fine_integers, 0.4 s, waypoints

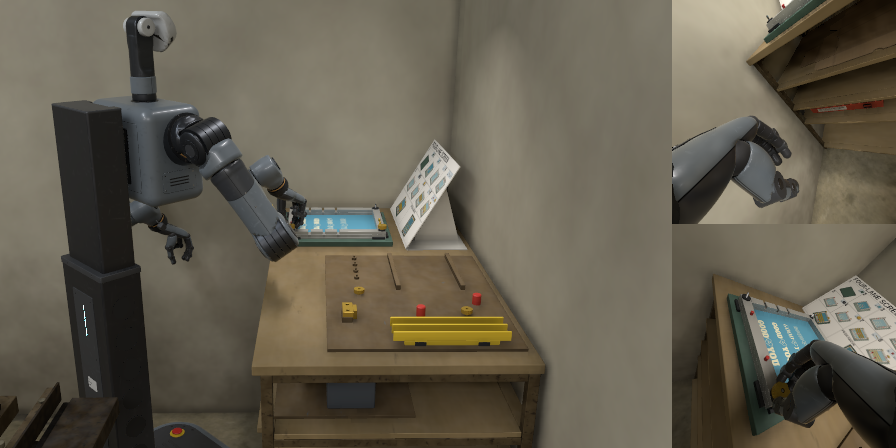R 476 -82 944, 0 0 -100, 100 -3 0, 16, tips 15 32 123, 25 66 124, 6 64 124, -14 43 56. L 290 261 788, 1 0 -100, -100 0 -1, 30, tips 17 -24 124, 26 -70 125, 6 -70 125, -13 -41 66. Base. Camera -865 -1546 1597, 69 65 -31, 69 -72 1
47617,-8166,94435,22526,21895,-9,1635,1543,3226,12279,2528,6630,12417,560,6391,12409,-1356,4276,5612,29002,26128,78754,-22184,22203,-70,2979,1651,-2370,12382,2562,-7007,12489,560,-6992,12486,-1314,-4059,6648,0,0,0

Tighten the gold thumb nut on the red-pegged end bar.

47614,-8092,94528,25851,17890,13,167,2258,5797,11257,2435,5296,12011,560,5174,11880,-1340,4232,5649,28995,26144,78755,-22184,22202,-73,2998,1657,-2351,12384,2553,-7012,12487,560,-6981,12440,-1336,-4071,6597,-1,-1,3
